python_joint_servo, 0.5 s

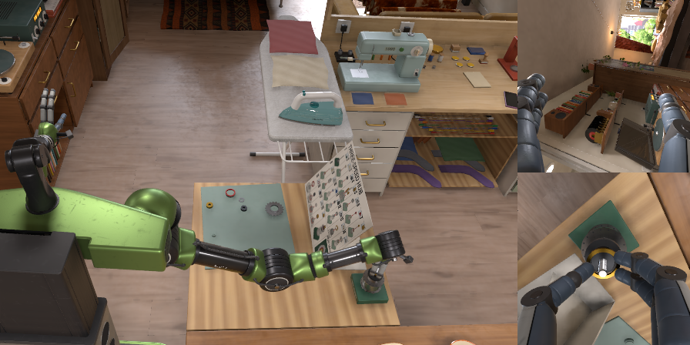R joints 81 54 57 33 -85 129, 251 -908 895, 1 -1 -100, -90 43 -2, 23, tips 0 -20 145, 12 20 147, -12 20 147. L joints 0 18 138 0 -87 0, 643 220 1176, 95 0 32, 32 0 -95, 126, tips 0 75 145, 12 -74 147, -12 -74 147. Torso joints 476. Base. Camera -622 -440 2203, 70 -3 -71, 3 -100 7
right.servo_j([1.415, 0.950, 0.988, 0.572, -1.491, 2.257])
right.gripper.move(0.023)
right.move_thumb(0.000, -0.020, 0.145)
right.move_index(0.012, 0.020, 0.147)
right.move_middle(-0.012, 0.020, 0.147)
left.servo_j([0.005, 0.318, 2.407, 0.006, -1.524, -0.001])
left.gripper.move(0.126)
left.move_thumb(0.000, 0.075, 0.145)
left.move_index(0.012, -0.074, 0.147)
left.move_middle(-0.012, -0.074, 0.147)
torso.move(0.476)
base.move(0.000, 0.000, 0.000)

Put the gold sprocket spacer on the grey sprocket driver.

right.servo_j([1.453, 0.872, 1.086, 0.688, -1.443, 2.226])
right.gripper.move(0.008)
right.move_thumb(0.000, -0.016, 0.145)
right.move_index(0.012, 0.017, 0.146)
right.move_middle(-0.012, 0.016, 0.146)
